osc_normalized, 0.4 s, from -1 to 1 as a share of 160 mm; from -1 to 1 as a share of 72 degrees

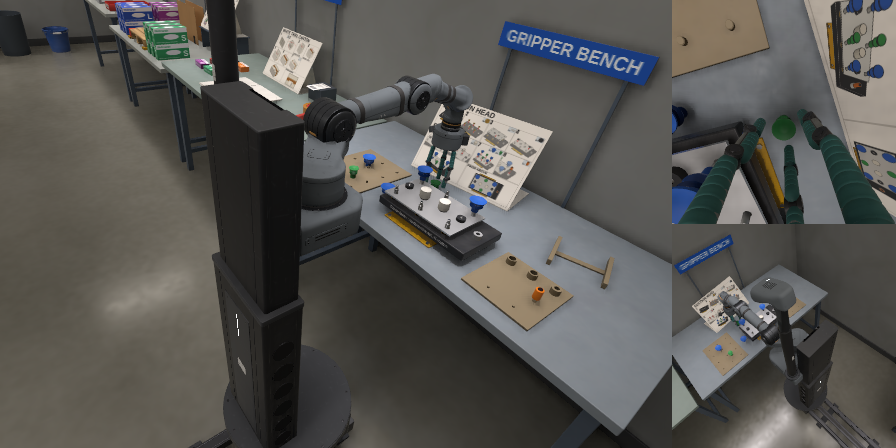R 694 116 50, 0 0 -100, 89 45 0, 58. Base. Camera -408 -629 748, 53 61 -59, 79 -60 8

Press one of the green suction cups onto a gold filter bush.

[-0.001, 0.000, -0.082, 0.000, 0.000, 0.000, 0.09, 0.000, 0.000, 0.000]
